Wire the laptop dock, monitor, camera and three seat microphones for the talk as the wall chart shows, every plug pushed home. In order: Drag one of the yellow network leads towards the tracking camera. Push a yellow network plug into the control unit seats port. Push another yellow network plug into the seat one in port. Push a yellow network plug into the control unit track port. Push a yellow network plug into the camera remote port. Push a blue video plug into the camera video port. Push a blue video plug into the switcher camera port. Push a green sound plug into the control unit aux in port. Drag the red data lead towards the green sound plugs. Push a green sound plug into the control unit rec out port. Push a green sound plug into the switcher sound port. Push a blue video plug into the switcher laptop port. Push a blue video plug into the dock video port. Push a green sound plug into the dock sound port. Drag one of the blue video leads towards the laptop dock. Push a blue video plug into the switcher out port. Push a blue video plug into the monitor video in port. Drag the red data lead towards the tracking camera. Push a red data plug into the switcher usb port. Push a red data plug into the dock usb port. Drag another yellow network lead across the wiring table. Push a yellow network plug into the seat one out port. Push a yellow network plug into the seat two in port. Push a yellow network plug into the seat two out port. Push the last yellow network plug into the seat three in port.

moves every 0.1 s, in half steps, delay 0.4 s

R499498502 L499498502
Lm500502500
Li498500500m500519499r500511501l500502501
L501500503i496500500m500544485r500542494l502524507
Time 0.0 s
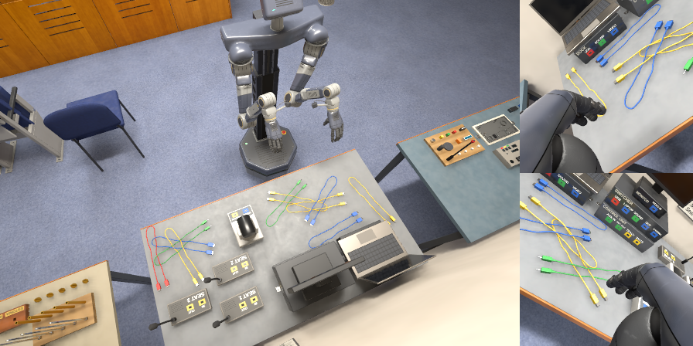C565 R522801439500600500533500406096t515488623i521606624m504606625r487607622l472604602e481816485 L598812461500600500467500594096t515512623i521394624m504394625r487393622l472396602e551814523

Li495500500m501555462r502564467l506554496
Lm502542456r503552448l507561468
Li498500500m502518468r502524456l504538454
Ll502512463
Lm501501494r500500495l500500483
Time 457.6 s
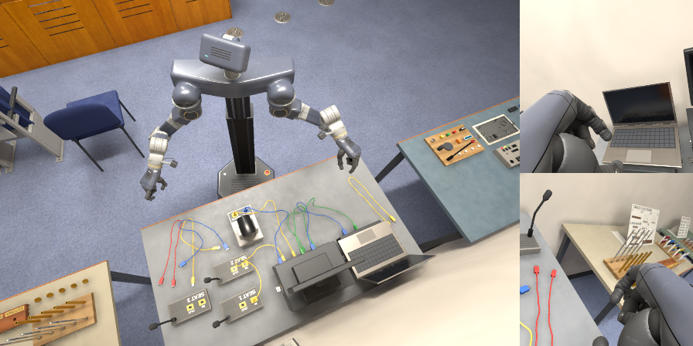C565 R385789357506597476451482415023t517522607i516575608m507544574r490540566l479539560e367796443 L592751373504588453426534558013t515473624i515433626m507457574r490460566l479461560e589779453

R547616483512484504500t499501498i501491497m500500498r500500498l500501498e535522512
R543618484510484504500t500501499i500498500m499500500r500500501l501500500e529518508
R540618486511484506500t501505498i501495499m500500499r500500499l501500499
R533616486509486505500t500501501i499502502m500500501r500500501l500500501
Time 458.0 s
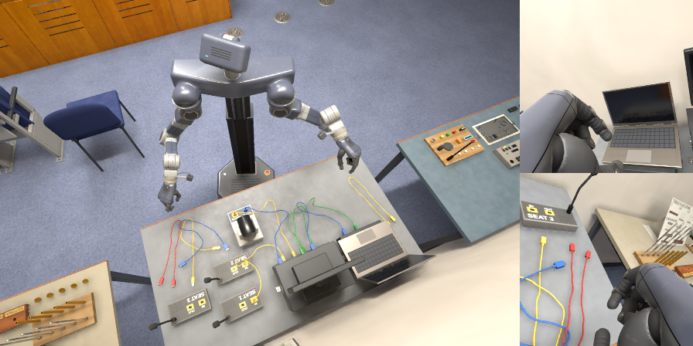C565 R397814353504599488464491407012t518528607i518567608m507544574r490540566l479539560e376804446 L592751373504588453426534558013t515473624i515433626m507457574r490460566l479461560e589779453

R530610488506488504500t500500501m500500501
R519586494503492503500e514506498
R508560499i500501500e509504501
R501530502
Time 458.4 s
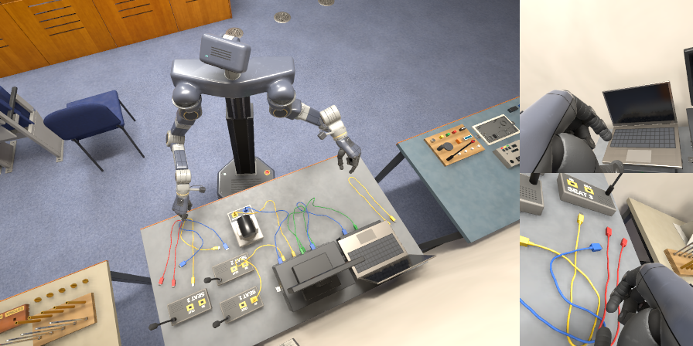C565 R407840350501600498475498403008t518530605i518562606m506543573r490540565l479539559e383809447 L592751373504588453426534558013t515473624i515433626m507457574r490460566l479461560e589779453

R499508503
hold
hold
hold
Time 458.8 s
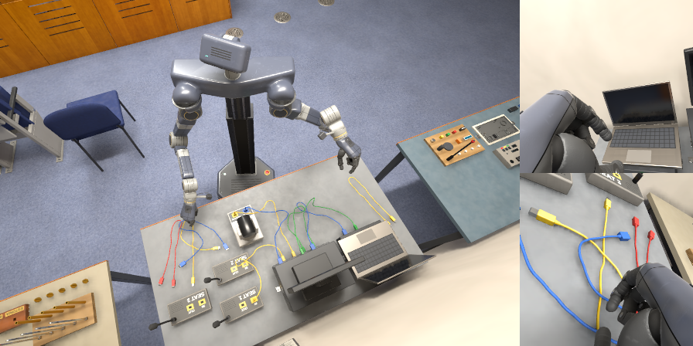C565 R410857348499600501480500402010t517529606i518564608m506543574r490540566l478539560e387810447 L592751373504588453426534558013t515473624i515433626m507457574r490460566l479461560e589779453

hold
R498498501
R496498500
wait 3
R496526500
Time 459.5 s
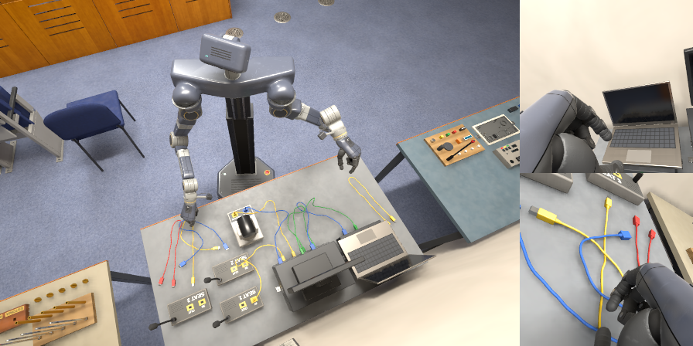C565 R410857348499600500480500402010t517529606i518564608m506543574r490540566l478539560e387811448 L592751373504588453426534558013t515473624i515433626m507457574r490460566l479461560e589779453

R494552496
R494556496
R495546498
R496536502
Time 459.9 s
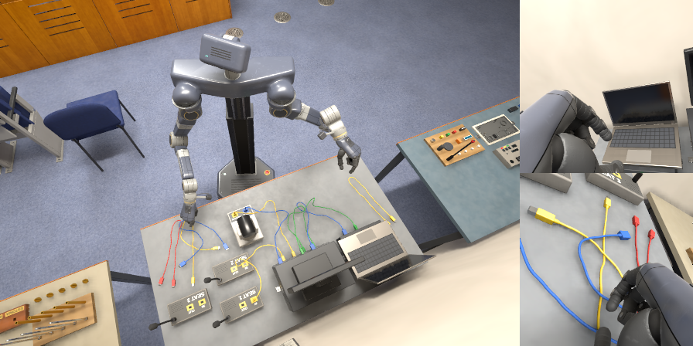C565 R410857348499600500480500402010t517529606i518564608m506543574r490540566l478539560e387811447 L592751373504588453426534558013t515473624i515433626m507457574r490460566l479461560e589779453

R499526503
R499514503
hold
hold
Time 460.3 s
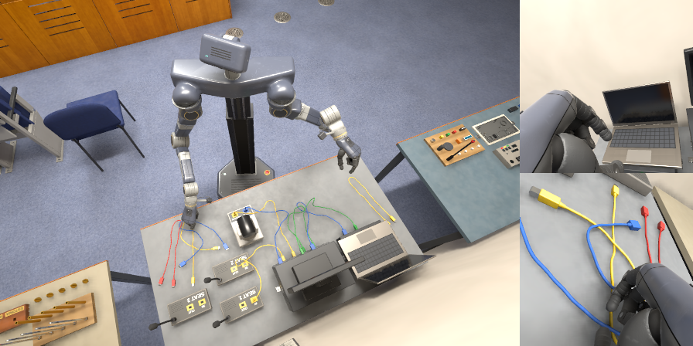C565 R409868347499600500480500402010t517529606i518564608m506543574r490540566l478539560e389811447 L592751373504588453426534558013t515473624i515433626m507457574r490460566l479461560e589779453

hold
Rt500504500i500497501
Rt500505500i500496501
R499504503
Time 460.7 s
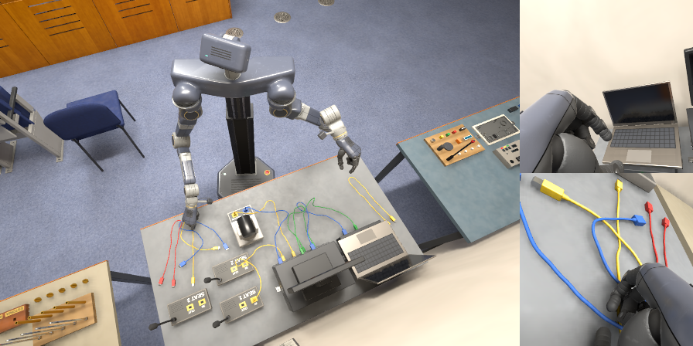C565 R409871347500600500480500402009t517529606i518564607m506543574r490540566l478539560e390812448 L592751373504588453426534558013t515473624i515433626m507457574r490460566l479461560e589779453

Ri500496500
Ri500496500
Rt500501501i500496501
Rt500502500i500496501
Rt500503500i500496501
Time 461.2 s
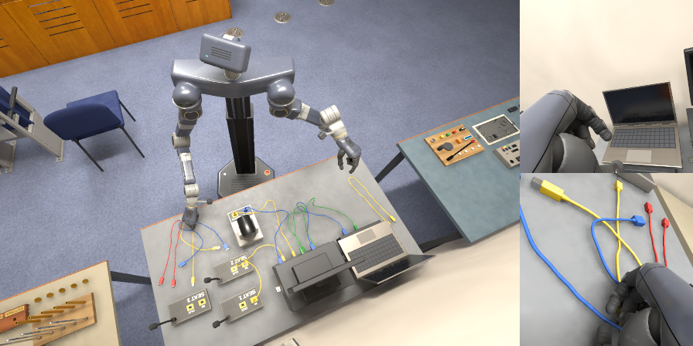C565 R409871347500600500480499402003t517534606i518561607m506543574r490540566l478539560e390812448 L592751373504588453426534558013t515473624i515433626m507457574r490460566l479461560e589779453

Ri500496501
Rt500503500i500496500
Ri500496500
Rt500503500i500496500
Rt500504500
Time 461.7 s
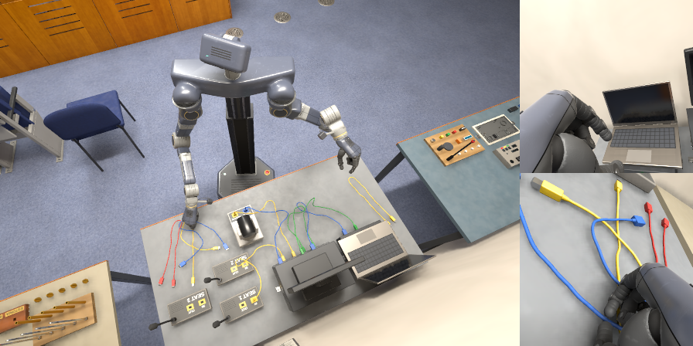C565 R409871347500600499480499402000t517536606i519556607m506543574r490540566l478539560e390812448 L592751373504588453426534558013t515473624i515433626m507457574r490460566l479461560e589779453

Ri501496500
Rt500500499i500499500
Rt501503498i501497499m500500499r500500499l501500499
Rt501505497i501495498m500500497r500500497l501500497
hold
Ri500496498m500500497r500500497l501500497
Rm500500497r500500497l500500498
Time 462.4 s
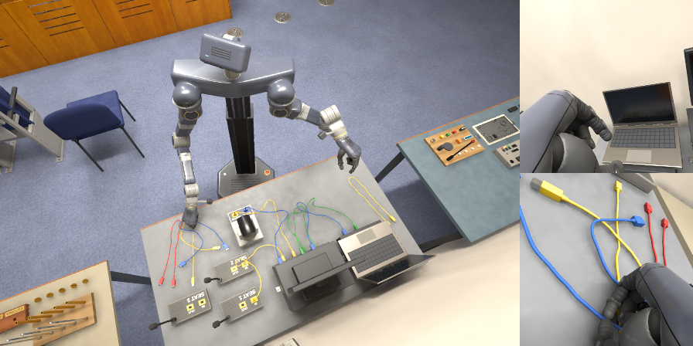C565 R409871347500600499480499402000t518538607i519554608m506543574r490540566l478539560e390812448 L592751373504588453426534558013t515473624i515433626m507457574r490460566l479461560e589779453

Rm500500497l500500498
Rm500500497r500500497l500500498
R499500503t501507496i501494497m500500497l500501498
R499490503t501509495i502492496m500500497r500501497e492496497
R499482503m500500497l500501498e490496497
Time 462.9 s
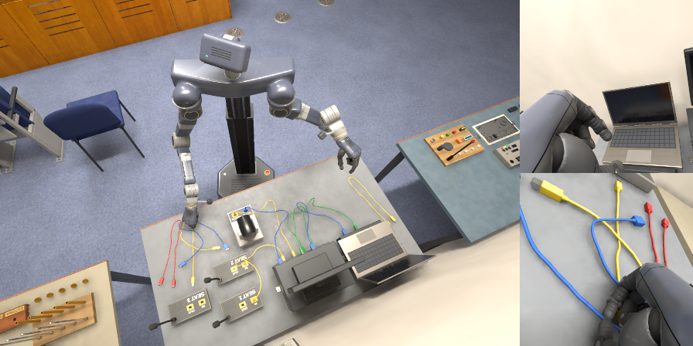C565 R409871347500600499480499402000t518539606i519553607m506543570r490540562l479539556e390812448 L592751373504588453426534558013t515473624i515433626m507457574r490460566l479461560e589779453

R499476503i501492496e493496499
R499468503m500501498r499501498l500501498e493496499
R499456503e490494496
R499452503l500501499e489494494
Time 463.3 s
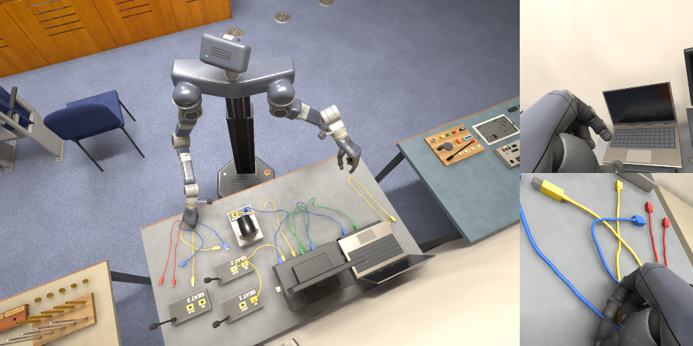C565 R409870347500600500480500402000t518539606i520553607m506544566r490540559l479540554e389812447 L592751373504588453426534558013t515473624i515433626m507457574r490460566l479461560e589779453

R498454501m500501499r500502499e489496494
R498468501e493496492
R499484503e496498495
hold
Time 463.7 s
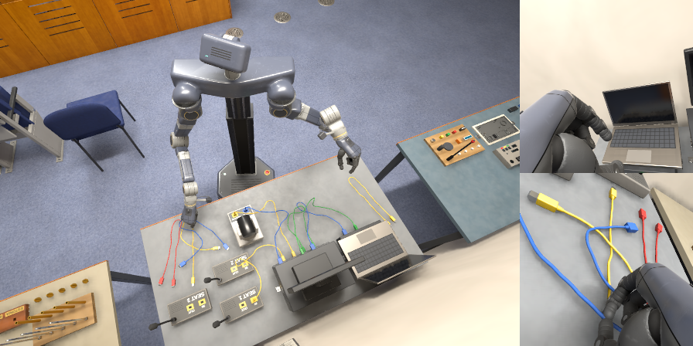C565 R409863347499600500480500402000t517539606i519553607m506544564r490541557l478541551e388811447 L592751373504588453426534558013t515473624i515433626m507457574r490460566l479461560e589779453

hold
hold
hold
R493472499497502499500
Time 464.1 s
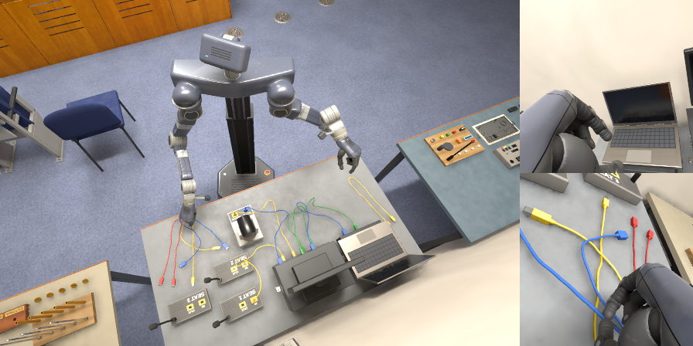C565 R409857347499600500480500402000t517539606i519553607m506545563r490543556l478542551e386810446 L592751373504588453426534558013t515473624i515433626m507457574r490460566l479461560e589779453

R487442495493502499500
R482422492490500497500
R480412493490500497500e470482491
R480406493490500497500e466478486
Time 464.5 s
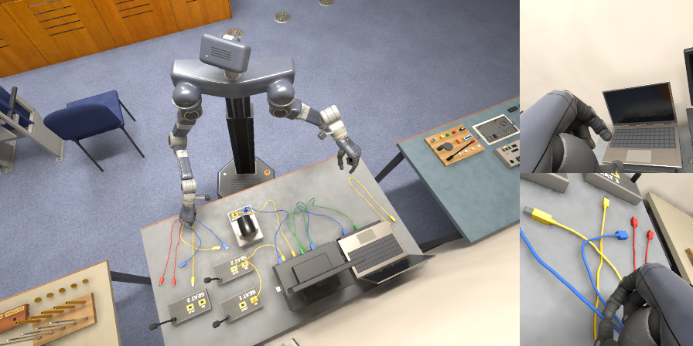C565 R409856347500600500480500402000t517539606i519553607m506545563r490543556l478542551e386810446 L592751373504588453426534558013t515473624i515433626m507457574r490460566l479461560e589779453

R479404491490500497500e467480483
R479406491490500496500e468478481
R479406491490500496500e466476479
R479406491490500497500e466472475
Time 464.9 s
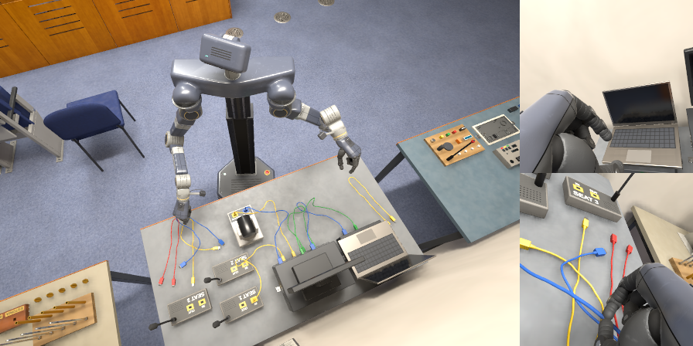C565 R405838345501600493479494402000t517539606i519553607m506545563r490543556l478542551e382808446 L592751373504588453426534558013t515473624i515433626m507457574r490460566l479461560e589779453

R480406493488500498500e465470473
R480406493488500498500e465466473
R479406491490500497500e466464471
R479406491490500497500e468460470
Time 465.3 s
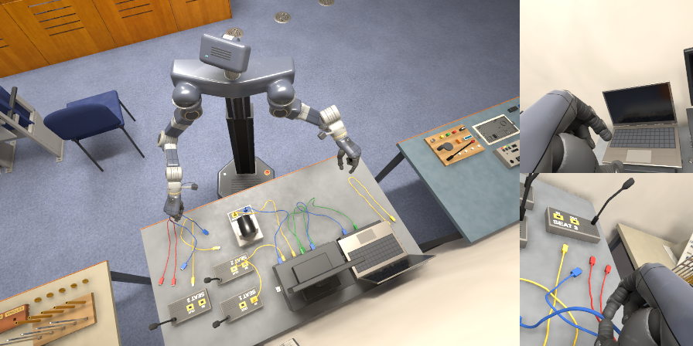C565 R401818342504599485479486403000t517539606i519553607m506545563r490543556l478542551e375803442 L592751373504588453426534558013t515473624i515433626m507457574r490460566l479461560e589779453

R479408491490500497500e469458472
R479406491488500496500e472458473
R480406493488500496500e473456472
R480406493490500497500e472452473
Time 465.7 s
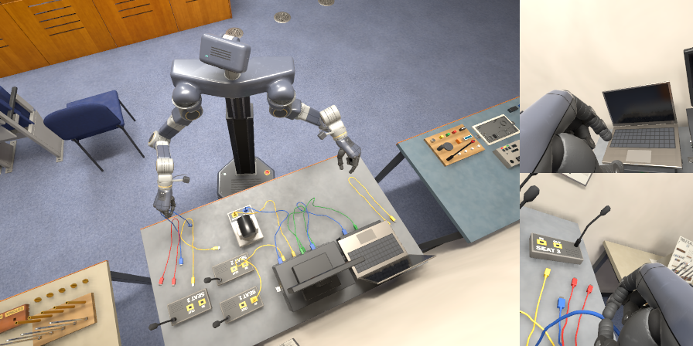C565 R396797339505597478479479405000t517539607i519553607m506545563r490543556l478542551e368796436 L592751373504588453426534558013t515473624i515433626m507457574r490460566l479461560e589779453

R479408491490500497500e475450471
R479406491488500498500e481452473
R479406491488500498500e481450475
R480406493488500498500e484448476
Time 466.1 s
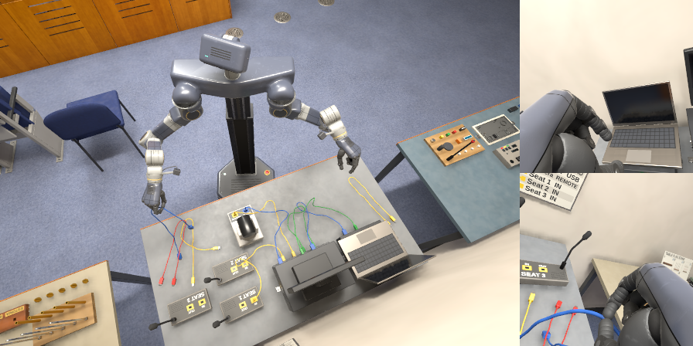C565 R392777337507595470478472407000t517539607i519553607m506545563r490543556l478542551e361786430 L592751373504588453426534558013t515473624i515433626m507457574r490460566l479461560e589779453

R480406493490500496500e485448478
R480406493490500496500
R482412492490500497500
R484426493491500499500
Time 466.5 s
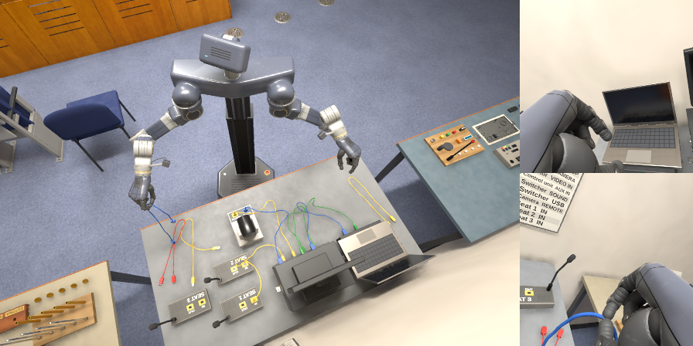C565 R388757334508592462478465409000t517539607i519553607m506545563r490543556l478542551e356775424 L592751373504588453426534558013t515473624i515433626m507457574r490460566l479461560e589779453

R488444496493500499500
R494470500
hold
R499498503498500501500
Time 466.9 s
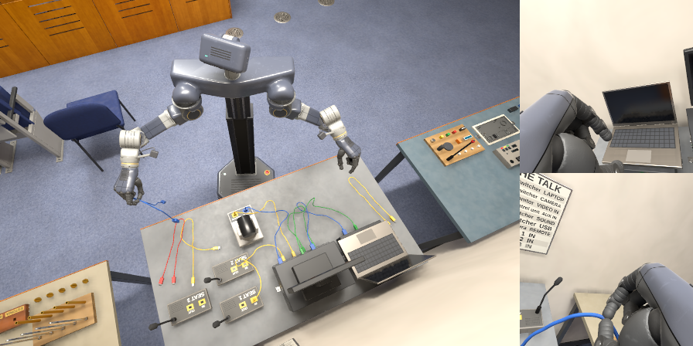C565 R384737332511589456477459412000t517539607i519553607m506545563r490543556l478542551e354763419 L592751373504588453426534558013t515473624i515433626m507457574r490460566l479461560e589779453

hold
hold
hold
hold
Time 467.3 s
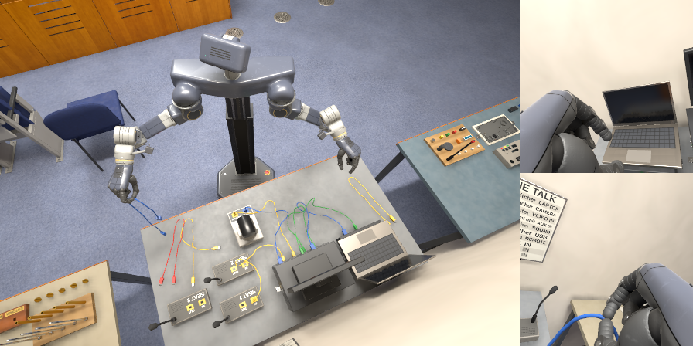C565 R383732331511588454477457413000t517539607i519553607m506545563r490543556l478542551e353759417 L592751373504588453426534558013t515473624i515433626m507457574r490460566l479461560e589779453

hold
hold
hold
hold
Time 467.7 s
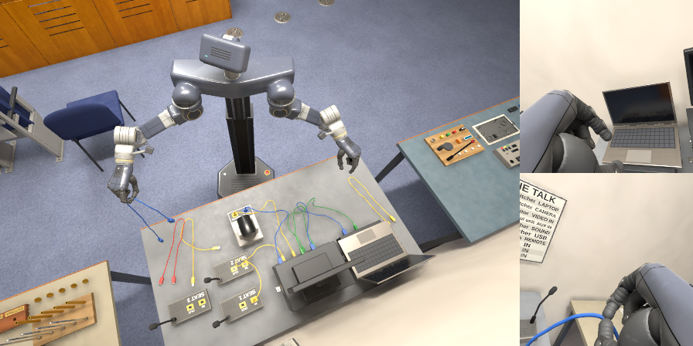C565 R383732331511588454477457413000t517539607i519553607m506545563r490543556l478542551e353760417 L592751373504588453426534558013t515473624i515433626m507457574r490460566l479461560e589779453

hold
hold
hold
hold
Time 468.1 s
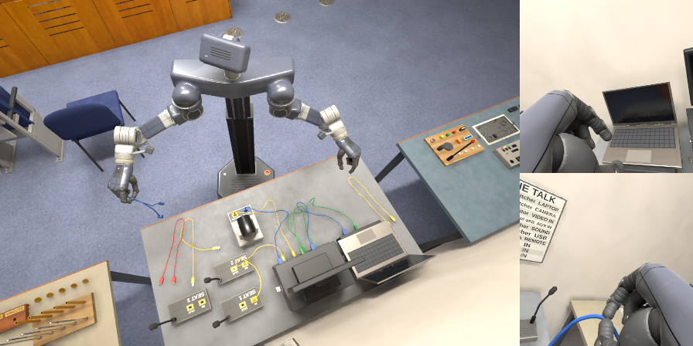C565 R383732331511588454477457413000t517539607i519553607m506545563r490543556l478542551e353760417 L592751373504588453426534558013t515473624i515433626m507457574r490460566l479461560e589779453

hold
hold
hold
hold
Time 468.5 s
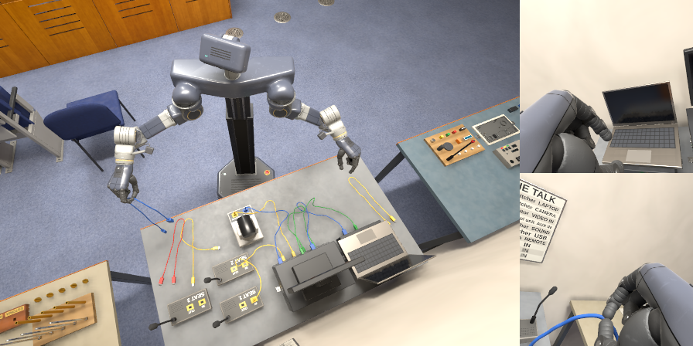C565 R383732331511588454477457413000t517539607i519553607m506545563r490543556l478542551e353760417 L592751373504588453426534558013t515473624i515433626m507457574r490460566l479461560e589779453

hold
hold
hold
hold
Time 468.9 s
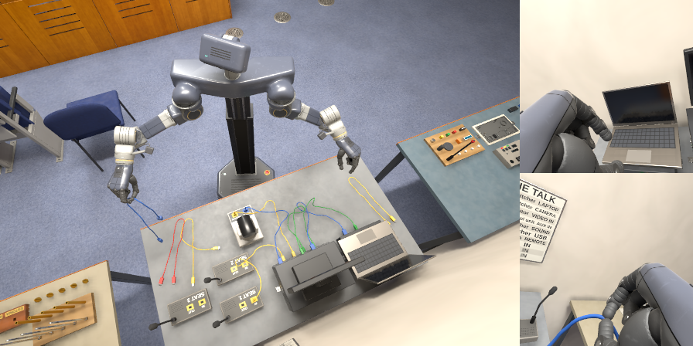C565 R383732331511588454477457413000t517539607i519553607m506545563r490543556l478542551e353760417 L592751373504588453426534558013t515473624i515433626m507457574r490460566l479461560e589779453

hold
hold
hold
hold
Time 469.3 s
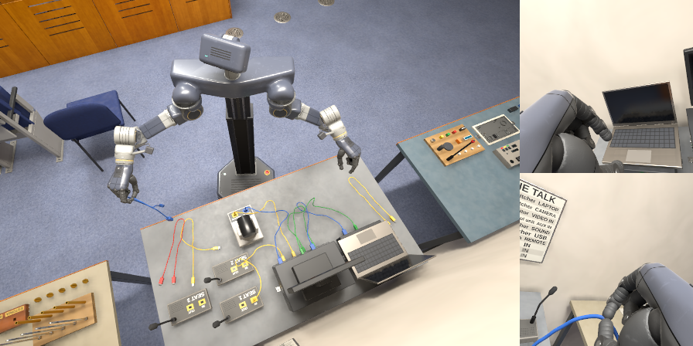C565 R383732331511588454477457413000t517539607i519553607m506545563r490543556l478542551e353760417 L592751373504588453426534558013t515473624i515433626m507457574r490460566l479461560e589779453

hold
hold
hold
hold
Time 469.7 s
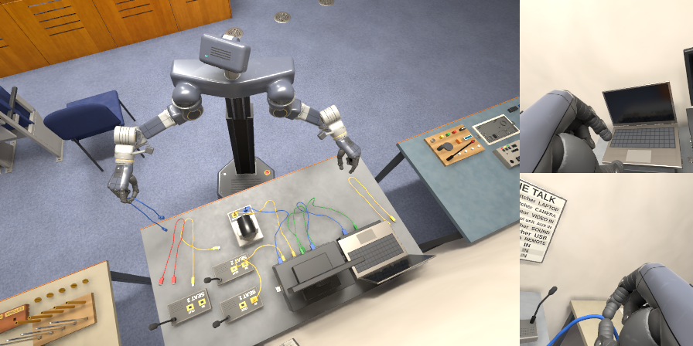C565 R383732331511588454477457413000t517539607i519553607m506545563r490543556l478542551e353760417 L592751373504588453426534558013t515473624i515433626m507457574r490460566l479461560e589779453

hold
hold
hold
hold
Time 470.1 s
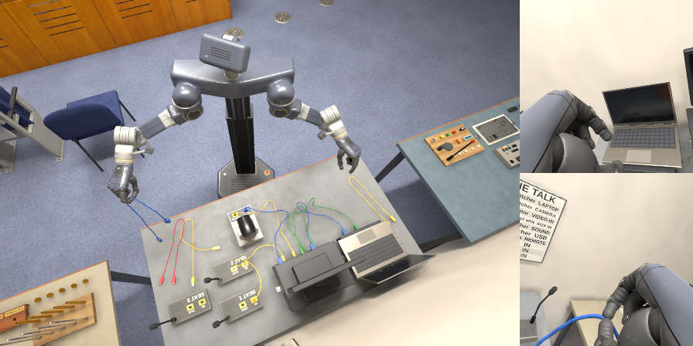C565 R383732331511588454477457413000t517539607i519553607m506545563r490543556l478542551e353760417 L592751373504588453426534558013t515473624i515433626m507457574r490460566l479461560e589779453

hold
hold
hold
hold
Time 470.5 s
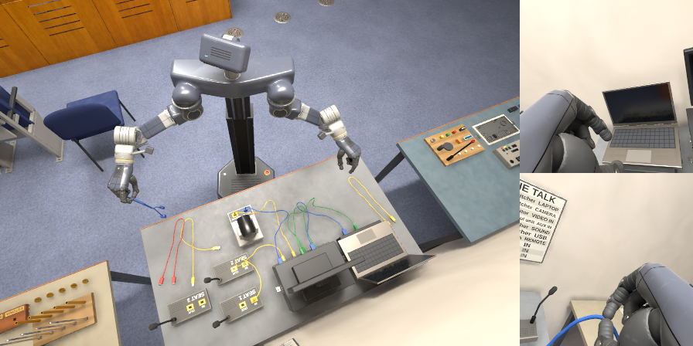C565 R383732331511588454477457413000t517539607i519553607m506545563r490543556l478542551e353760417 L592751373504588453426534558013t515473624i515433626m507457574r490460566l479461560e589779453

hold
hold
hold
hold
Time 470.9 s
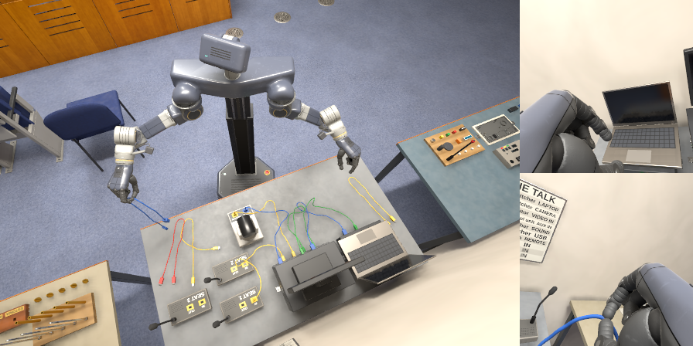C565 R383732331511588454477457413000t517539607i519553607m506545563r490543556l478542551e353760417 L592751373504588453426534558013t515473624i515433626m507457574r490460566l479461560e589779453

R509478516496500500500
R518456529488502498500e494482502
R527438541484502498500e493472503
R532426547482500499500e492470501
